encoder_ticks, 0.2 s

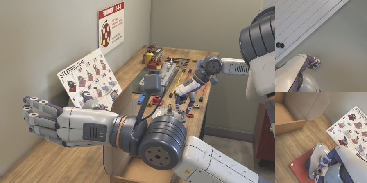R joints -8 45 -13 115 46 -55 -10, 427 -259 124, 0 0 -100, 82 57 0, 6, tips 16 32 124, 16 60 125, 6 45 63, -10 42 56, -22 42 51. L joints -33 18 49 135 54 -24 75, 400 467 458, 91 -40 3, -40 -91 -9, 96, tips 15 12 123, 21 -106 124, 4 -106 125, -13 -107 122, -28 -104 102. Torso joints 928. Base. Camera -20 886 725, 46 -79 -39, -86 -51 2
1961,2556,1898,3355,2575,1417,1934,6,16,32,124,16,60,125,6,45,63,-10,42,56,-22,42,51,1675,2258,2609,3589,2664,1779,2906,96,15,12,123,21,-106,124,4,-106,125,-13,-107,122,-28,-104,102,928,0,0,2048

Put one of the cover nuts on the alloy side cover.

1960,2545,1891,3337,2565,1431,1929,0,18,50,118,18,43,119,6,45,63,-10,43,56,-21,41,52,1675,2258,2609,3589,2664,1779,2906,96,15,12,123,21,-106,124,4,-106,125,-13,-107,122,-28,-104,102,928,0,0,2048
